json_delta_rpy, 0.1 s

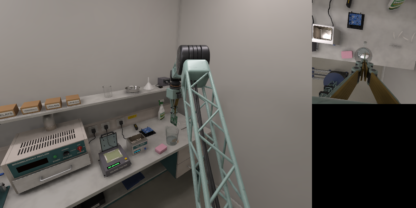R 815 -565 294, 0 0 -100, -2 -100 0, 0. Base. Head -35 22. Camera 56 157 816, 76 -53 -38, -57 -82 0

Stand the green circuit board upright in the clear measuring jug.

{"arm": {"position": {"x": 2.0, "y": 2.6, "z": -14.7}, "rotation": {"roll": -0.4, "pitch": 0.5, "yaw": 0.0}}}
